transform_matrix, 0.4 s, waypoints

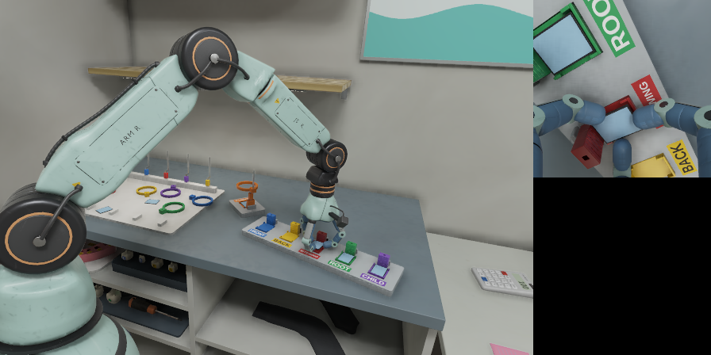R 384 -376 22, -1 0 -100, -24 97 1, 31, tips 0 -25 133, 17 10 132, -22 13 133. Base. Camera -365 -470 487, 89 28 -35, 31 -95 4
matrix: -0.970 -0.242 -0.014 0.384 -0.242 0.970 0.003 -0.376 0.013 0.006 -1.000 0.022; gripper: 0.031; thumb: 0.000 -0.025 0.133; index: 0.017 0.010 0.132; middle: -0.022 0.013 0.133
base: 0.000 0.000 0.000

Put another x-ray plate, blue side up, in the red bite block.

matrix: -0.970 -0.241 -0.015 0.384 -0.241 0.970 0.003 -0.376 0.014 0.007 -1.000 0.020; gripper: 0.016; thumb: 0.000 -0.022 0.131; index: 0.016 0.009 0.131; middle: -0.019 0.008 0.131
